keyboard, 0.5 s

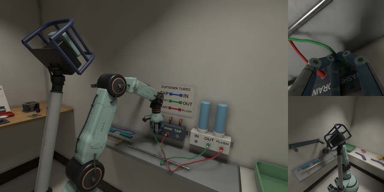R 103 427 909, 8 99 12, 6 -13 99, 0, tips 0 -5 148, 11 3 145, -6 0 143. Base. Camera 542, 1 19 98, 100 -4 0

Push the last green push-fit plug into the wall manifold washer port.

> a9 s15 thumb 0 -15 12 index 19 11 16 middle -18 11 15 B 1 0 0.0
